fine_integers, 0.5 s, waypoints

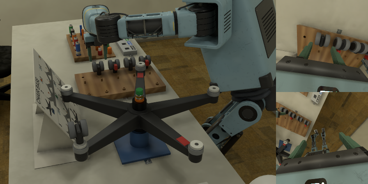R 402 -159 455, 0 0 -100, 0 -100 0, 110. L 577 194 89, -1 0 -100, -67 -74 0, 61. Base. Camera -366 1385 803, 44 -73 -52, -86 -52 0
40169,-15866,45481,31410,5,25,11000,57746,19450,8929,29309,-11267,-140,6126,0,0,0

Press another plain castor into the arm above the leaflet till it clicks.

40182,-15876,45454,31412,5,21,11000,57956,19393,7140,29308,-11273,-116,6126,4,-3,-1
